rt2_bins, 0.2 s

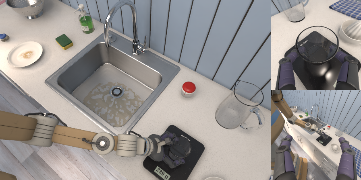R 340 -119 1364, 6 94 -34, 100 -5 5, 126, tips 0 -74 146, 0 74 147. L 534 281 974, 80 1 -60, 1 -100 0, 68, tips 0 46 146, 0 -38 147. Camera 378 95 1725, 3 54 -84, 99 -12 -4

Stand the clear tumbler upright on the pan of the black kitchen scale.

0 128 128 128 128 128 128 0 128 128 128 128 128 128 128 128 128 128 128 128 107 128 134 128 128 121 129
